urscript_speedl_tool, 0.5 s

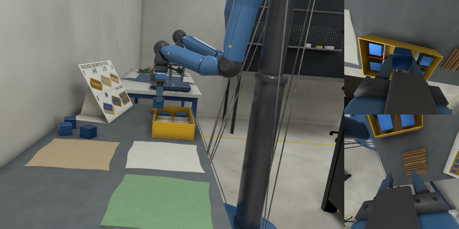R 36 191 1545, 0 100 0, -100 0 -1, 53. L -42 254 1278, 0 100 0, -5 0 100, 48. Base. Camera 1193, 2 25 97, 100 -7 0

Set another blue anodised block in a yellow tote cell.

speedl(in_tool([0.000, 0.000, 0.000, 0.00, 0.00, 0.00]), a=5) # right
rq_move(112) # right
speedl(in_tool([-0.178, 0.056, 0.002, -0.01, 0.01, 0.06]), a=5) # left
rq_move(153) # left
set_base([0.000, 0.000, 0.000])
